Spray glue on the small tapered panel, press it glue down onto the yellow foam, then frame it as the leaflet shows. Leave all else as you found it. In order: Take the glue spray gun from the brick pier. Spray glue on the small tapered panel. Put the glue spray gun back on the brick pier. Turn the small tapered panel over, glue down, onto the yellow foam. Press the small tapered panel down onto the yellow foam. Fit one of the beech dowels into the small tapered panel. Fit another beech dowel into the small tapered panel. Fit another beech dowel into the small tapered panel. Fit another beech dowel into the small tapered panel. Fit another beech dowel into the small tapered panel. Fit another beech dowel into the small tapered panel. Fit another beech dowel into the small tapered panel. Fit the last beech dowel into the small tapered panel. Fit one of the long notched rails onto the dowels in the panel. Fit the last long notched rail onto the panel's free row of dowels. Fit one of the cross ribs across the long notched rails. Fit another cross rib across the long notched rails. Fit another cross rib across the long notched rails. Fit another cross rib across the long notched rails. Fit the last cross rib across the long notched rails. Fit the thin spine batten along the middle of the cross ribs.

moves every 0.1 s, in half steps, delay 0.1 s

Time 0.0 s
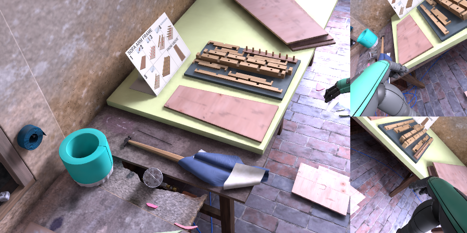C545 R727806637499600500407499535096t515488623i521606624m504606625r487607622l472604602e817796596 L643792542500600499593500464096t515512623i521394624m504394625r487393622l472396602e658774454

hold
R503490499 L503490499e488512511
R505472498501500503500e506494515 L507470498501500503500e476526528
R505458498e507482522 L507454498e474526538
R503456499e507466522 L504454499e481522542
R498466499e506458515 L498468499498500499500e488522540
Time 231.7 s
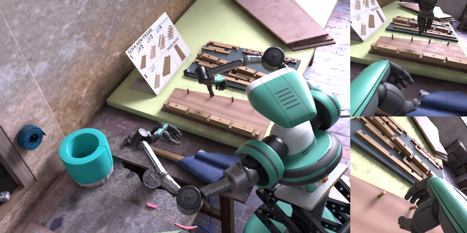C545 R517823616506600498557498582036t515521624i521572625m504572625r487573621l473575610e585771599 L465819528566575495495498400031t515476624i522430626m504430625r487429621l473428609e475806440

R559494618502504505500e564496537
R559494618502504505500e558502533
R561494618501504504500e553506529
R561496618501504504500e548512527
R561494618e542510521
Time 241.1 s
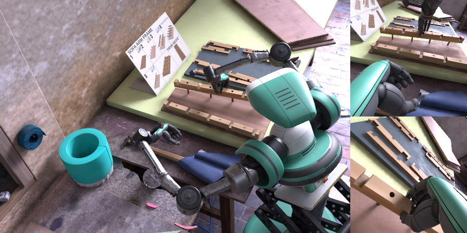C545 R518829618505600498541499591019t515530624i521567625m504562625r487569621l473563609e589771602 L465819528566575495495498400031t515476624i522430626m504430625r487429621l473428609e475806440

hold
R502500501
R502506501
R500510500
R501508498i500484495m501500501
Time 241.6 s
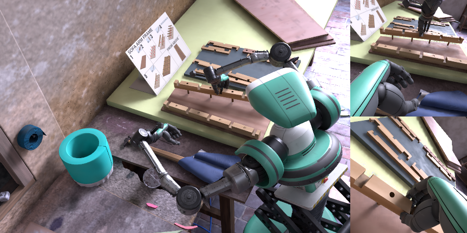C545 R518831618505600498541499591019t515530624i521567625m504562625r487569621l473563609e589772602 L465819528566575495495498400031t515476624i522430626m504430625r487429621l473428609e475806440

hold
hold
hold
R500498500
hold
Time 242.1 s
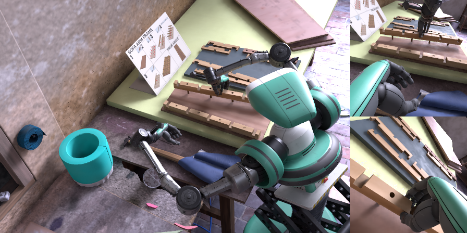C545 R518832618505600498541499591019t515530624i522567625m504562625r487569621l473563609e589772602 L465819528566575495495498400031t515476624i522430626m504430625r487429621l473428609e475806440

hold
hold
hold
R503492499498500499500
R503486499499502497500
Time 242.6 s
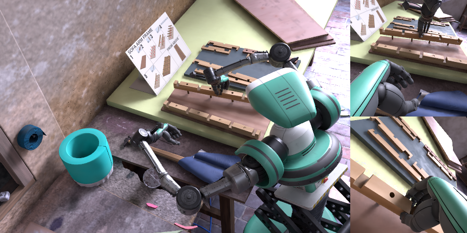C545 R518832618506600498541500591019t515530624i522567625m504562625r487569621l473563609e589772602 L465819528566575495495498400031t515476624i522430626m504430625r487429621l473428609e475806440

R501482498499502497500
R501484498499502497500
hold
R500494500
hold
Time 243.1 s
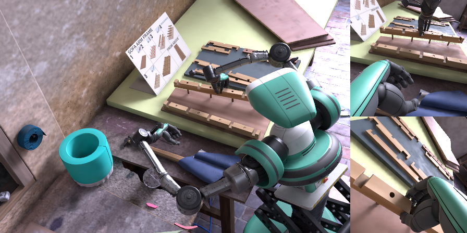C545 R518829618507600497542500591019t515530624i522567625m504562625r487569621l473563609e588771602 L465819528566575495495498400031t515476624i522430626m504430625r487429621l473428609e475806440

hold
hold
hold
R501502498501500498500
R501506498
R500510500
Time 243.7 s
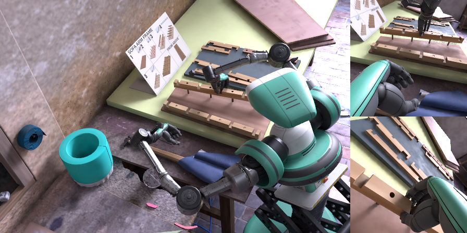C545 R518830618508600497542499591019t515530624i522567625m504562625r487569621l473563609e587772601 L465819528566575495495498400031t515476624i522430626m504430625r487429621l473428609e475806440

R502510501
hold
hold
hold
hold
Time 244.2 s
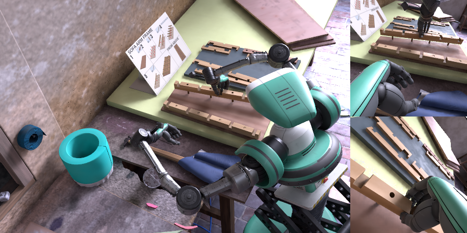C545 R518832618508600497542499591019t515530624i522567625m504562625r487569621l473563609e587773602 L465819528566575495495498400031t515476624i522430626m504430625r487429621l473428609e475806440

hold
R501506498
R501516498
R501520498
R500520500
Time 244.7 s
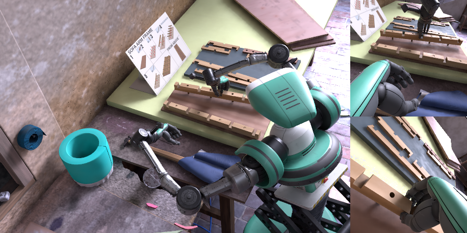C545 R518835618508600497542499591019t515530624i522567625m504562625r487569621l473563609e587774602 L465819528566575495495498400031t515476624i522430626m504430625r487429621l473428609e475806440

R501520498e496506501
R501518498e494502498
R501508498
hold
R502500501
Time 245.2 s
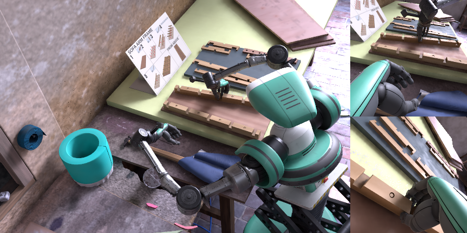C545 R518839618508600497542499591019t515530624i522567625m504562625r487569621l473563609e586775602 L465819528566575495495498400031t515476624i522430626m504430625r487429621l473428609e475805440

hold
R502502501t500518494i499487496m500501500r501495499
Rt500506498i499496499m500501500r500498500
R500500500t500499500i500501500r500501500l500501500
Rt500499500i500502500m500502500r500502500l500502500
Rt500499500i500502500m500503501r500502500l500503500
Rt500498500i500502500m500504501r500503500l500503500
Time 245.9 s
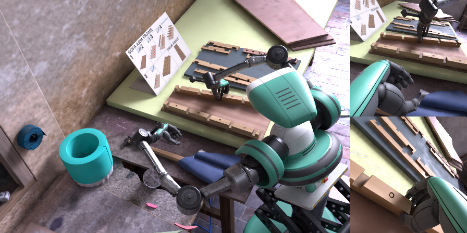C545 R518839618508600497542499591024t515527624i522569625m504562625r488571622l473565609e586775602 L465819528566575495495498400031t515476624i522430626m504430625r487429621l473428609e475805440

Rt500494500i500505500m500509501r500505500l500507500
Rt500492500i500507500m500515501r500507500l500511500
Ri500504500m500515500r500504500
Rm500506500r500501500
Ri499499500m500499500r500498500
hold
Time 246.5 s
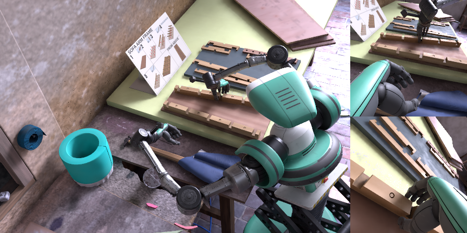C545 R518839618508600497542499591042t515520624i522575625m504577625r488577622l473577609e586775602 L465819528566575495495498400031t515476624i522430626m504430625r487429621l473428609e475805440

R503496499
R502478501
R500456500
R500432500
R500424500
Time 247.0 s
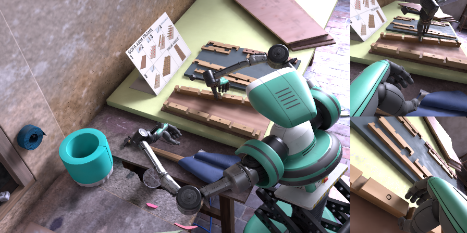C545 R518833618508600497542499591040t515519624i521574625m504575625r488575622l473577609e587772602 L465819528566575495495498400031t515476624i522430626m504430625r487429621l473428609e475805440

R499446502
R500478500
hold
hold
R500488500e501488492
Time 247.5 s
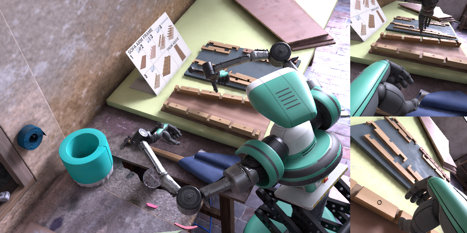C545 R518824618508600497542499591040t515519624i521574625m504575625r488575622l473577609e588770601 L465819528566575495495498400031t515476624i522430626m504430625r487429621l473428609e475805440

R500478500e503488492
R500482500e501494496
R502492501e501496498
Re499496497
hold
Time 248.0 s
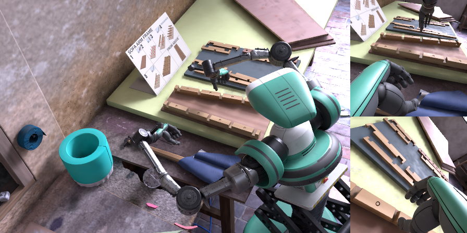C545 R518821618508600497542499591040t515519624i521574625m504575625r488575622l473577609e588768599 L465819528566575495495498400031t515476624i522430626m504430625r487429621l473428609e475806440

hold
Rt500497501i501505501m500502500r500499500
Rt500487502i501514502m500510501r500486494l501494500
Rt500477500i502525500m501521501r501473478l504474490
Rt500473498i502524498m502527500r502467455l506464473
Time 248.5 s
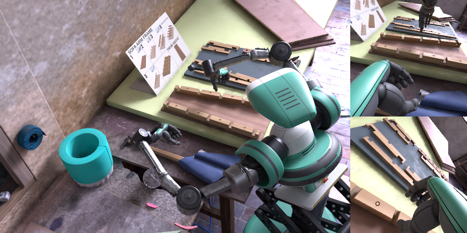C545 R518821618508600497542499591064t515508626i522589627m504584626r488561614l474568608e588768599 L465819528566575495495498400031t515476624i522430626m504430625r487429621l473428609e475806440

Rm502522499r502480457l505469458
Rt500489498i501508498r501492471l502487464
hold
Rr500500497
Rr500500498l501500498
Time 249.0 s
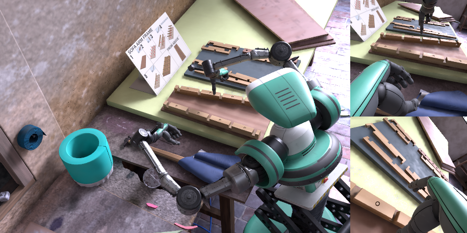C545 R518821618508600497542499591096t515488623i523606624m506606626r490540570l479538563e588768599 L465819528566575495495498400031t515476624i522430626m504430625r487429621l473428609e475806440

Rr500500498l501500498 Lt500502500i500497500
Rr500500498 Lt500511502i500487502m501492502r501508497l500503500
Rr500500498l500500498 Lt500524501i501476501m501480502r502525481l503517493
Rr500500498 Lt500531499i502473499m502470501r502529464l506530478
Lt500526497i502477497m502472499r502521452l506529460
Rr500501499l500501499 Li501486497m502482498r501508467l503515461
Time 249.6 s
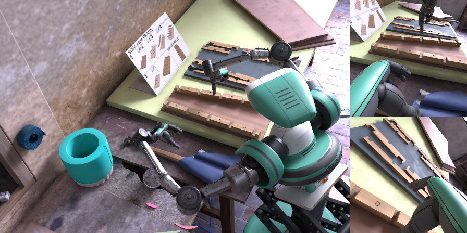C545 R518821618508600497542499591096t515488623i523606624m506606626r490539567l479538560e588768599 L465819528566575495495498400091t515506625i523401626m505401627r489460585l478457587e475806440

Lr500500482l501504476
Lr500499495
R502500501t500501500i500496501m500499500 Lt500499500i500503501m500501500r500499496l500500495
R525500519t500506502i500491501m500494500 Lt500494501i500509501m500507500
R558502547t500512502i500486501m500488500 Lt500489501i500514501m500512500r500500499
